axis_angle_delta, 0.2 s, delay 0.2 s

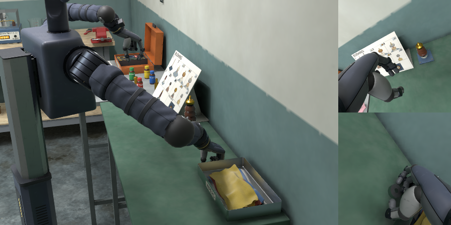R 525 -233 -4, 1 0 -100, 99 15 1, 24, tips 16 19 106, 16 74 108, 6 43 74, -10 40 66, -21 39 60. L 422 198 363, 0 -5 -100, -100 0 0, 33, tips 16 -22 125, 24 -71 126, 6 -71 126, -10 -40 66, -22 -39 59. Base. Camera -378 -1454 843, 47 80 -37, 86 -51 -2

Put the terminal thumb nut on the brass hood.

right position: 0.0 0.0 0.0; gripper: 1.7; thumb: 0.1 0.4 0.0; index: 0.1 -0.9 0.0; middle: 0.1 0.0 0.0; ring: 0.0 0.0 -0.1; little: 0.0 0.0 0.0
left position: 0.0 0.0 0.0; gripper: 3.4; thumb: 0.0 0.0 0.0; index: 0.0 -0.1 0.0; middle: 0.0 0.0 0.0; ring: 0.0 0.0 0.0; little: 0.0 0.0 0.0
base: 0.0 0.0 0.0
